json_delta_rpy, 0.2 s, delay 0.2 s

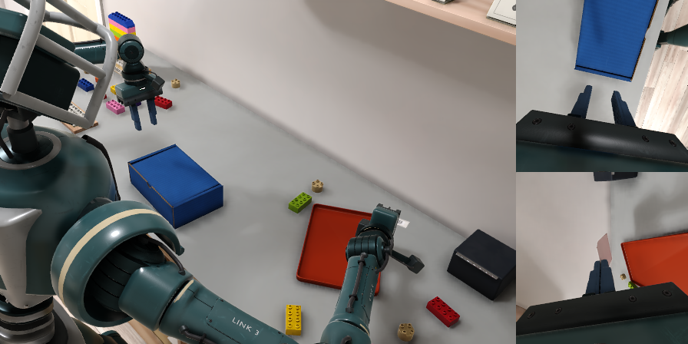R 625 -309 175, 87 31 -38, -36 -13 -93, 0. L 457 373 162, 1 -14 -99, -100 8 -2, 36. Base. Camera -180 -722 954, 55 57 -61, 73 -68 3

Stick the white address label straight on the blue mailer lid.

{"right": {"position": {"x": -16.0, "y": 48.7, "z": -0.9}, "rotation": {"roll": 0.4, "pitch": 0.1, "yaw": 5.8}}}
